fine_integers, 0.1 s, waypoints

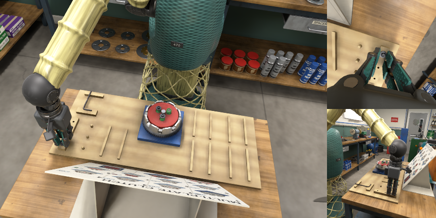R 817 -261 48, -1 -1 -100, 10 -100 1, 18. Camera 1171 104 752, -62 -8 -78, -23 97 8
81731,-26083,4803,31270,1505,-121,1810

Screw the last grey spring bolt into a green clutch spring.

81752,-26043,4809,31265,1641,-123,12
